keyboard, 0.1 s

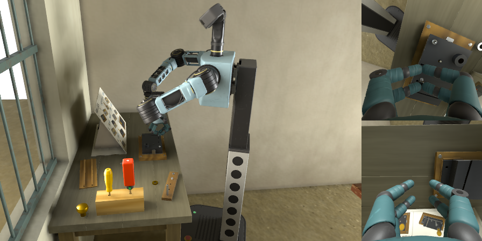R -173 730 1645, -1 100 1, 13 1 -99, 28, tips 19 -22 131, 19 22 131, -19 22 131, -19 -22 131. L -99 737 1457, 4 100 -9, -88 0 -47, 0, tips 19 7 109, 19 -7 108, -19 -9 108, -19 9 108. Base. Camera 830, 1 40 92, 100 -2 0

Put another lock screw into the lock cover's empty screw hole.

L> f6 w5
